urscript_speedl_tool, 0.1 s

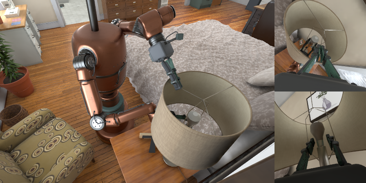R 255 602 350, 52 -64 -57, -73 1 -68, 51. L 168 405 416, 46 69 -56, -52 -31 -80, 3. Camera 1079, 0 73 68, 100 -1 0

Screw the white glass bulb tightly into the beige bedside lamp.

speedl(in_tool([0.000, 0.001, 0.000, 0.07, 0.00, 0.06]), a=5) # right
rq_move(204) # right
speedl(in_tool([-0.001, 0.001, 0.000, 0.00, 0.00, 0.00]), a=5) # left
rq_move(255) # left
